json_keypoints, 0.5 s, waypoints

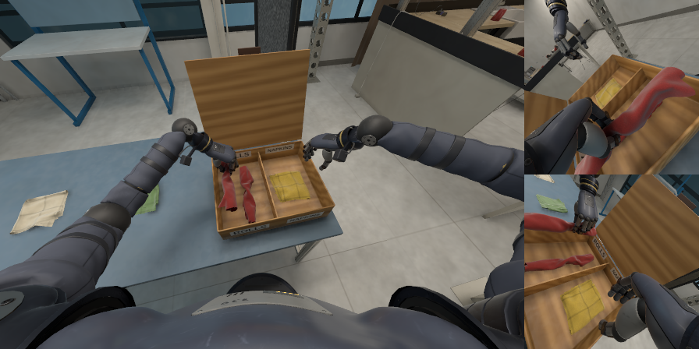R 516 -185 243, 0 0 -100, 72 69 0, 44, tips 15 17 124, 21 76 126, 4 76 125, -12 77 121, -28 79 109. L 533 133 163, 0 0 -100, 0 100 0, 1, tips 16 -37 124, 21 -52 126, 4 -53 125, -13 -47 121, -27 -49 110. Base. Head 0 54. Camera 123 0 716, 58 0 -81, 0 -100 0
{"right": {"points": [515.9, -184.3, 363.2, 492.8, -206.7, 243.2, 539.1, -162.6, 243.1], "thumb": [14.9, 17.3, 124.5], "index": [20.8, 76.2, 125.6], "middle": [4.1, 76.4, 125.4], "ring": [-12.1, 76.9, 121.2], "little": [-27.7, 78.9, 109.4]}, "left": {"points": [533.7, 133.3, 283.1, 533.4, 143.8, 163.1, 533.4, 123.1, 163.1], "thumb": [15.9, -36.7, 123.6], "index": [21.3, -52.2, 125.9], "middle": [4.0, -52.7, 124.7], "ring": [-12.6, -47.4, 121.4], "little": [-27.2, -48.9, 109.6]}, "base": [0.0, 0.0, 0.000], "head": [0.000, 0.948]}

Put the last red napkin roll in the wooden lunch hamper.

{"right": {"points": [515.7, -184.3, 363.3, 492.7, -206.5, 243.4, 538.7, -162.6, 243.3], "thumb": [14.8, 17.1, 124.4], "index": [20.8, 76.9, 125.6], "middle": [4.1, 77.1, 125.4], "ring": [-12.1, 76.8, 121.2], "little": [-27.6, 79.2, 109.4]}, "left": {"points": [536.4, 123.3, 272.8, 537.0, 133.5, 152.8, 536.5, 113.5, 152.8], "thumb": [16.9, -49.7, 119.1], "index": [20.3, -43.4, 122.2], "middle": [4.3, -50.1, 123.6], "ring": [-12.5, -48.0, 121.2], "little": [-27.0, -48.7, 109.6]}, "head": [-0.002, 0.948]}
